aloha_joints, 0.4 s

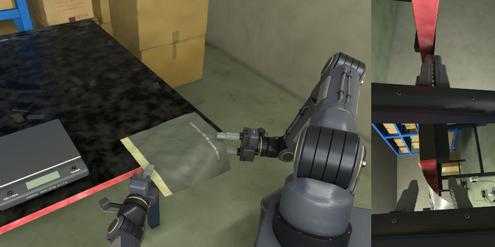R joints 105 67 21 95 -108 -75 -87, 289 -521 787, 100 8 1, 1 0 -100, 48. L joints 0 115 55 52 32 33 -49, 477 -333 803, 0 -100 0, 0 0 100, 2. Torso joints 519. Camera 259 333 1524, 14 -78 -62, -98 -19 3
[0.005, 2.014, 0.955, 0.916, 0.554, 0.581, -0.858, 0.02, 1.826, 1.178, 0.362, 1.661, -1.877, -1.305, -1.523, 0.43, 0.519]

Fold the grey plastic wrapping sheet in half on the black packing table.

[0.005, 2.015, 0.954, 0.915, 0.554, 0.581, -0.858, 0.00, 1.833, 1.145, 0.386, 1.692, -1.873, -1.286, -1.515, 0.25, 0.519]
